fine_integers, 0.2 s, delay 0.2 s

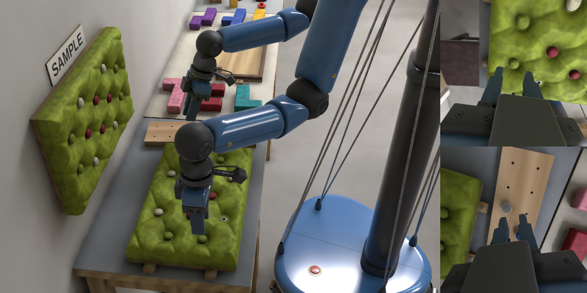R 498 219 83, 24 22 -95, 67 -74 0, 20. L 282 603 100, 0 0 -100, 26 -96 0, 36. Base. Camera -65 1231 886, 33 -71 -63, -92 -40 -3
49779,21933,8305,-27815,-10774,-4621,1988,28165,60255,10043,-31105,-4163,-50,3600,0,0,0

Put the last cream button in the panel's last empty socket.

49761,23693,7935,-27479,-11284,-4830,1988,28154,60247,10048,-31106,-4163,-52,3600,-6,-10,-2
